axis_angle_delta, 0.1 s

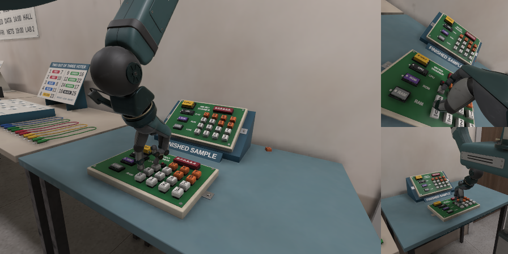R 323 43 53, -6 15 -99, 99 -13 -7, 19, tips 16 22 125, 16 68 124, 6 44 74. Base. Camera 22 -249 272, 82 50 -29, 53 -85 5

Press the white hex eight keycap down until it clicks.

position: -0.5 0.1 -1.0; rotation: -0.05 1.00 -0.02 2.0; gripper: 2.0; thumb: 0.0 0.3 -0.1; index: -0.1 0.5 0.2; middle: 0.0 0.0 -0.1
base: 0.0 0.0 0.0
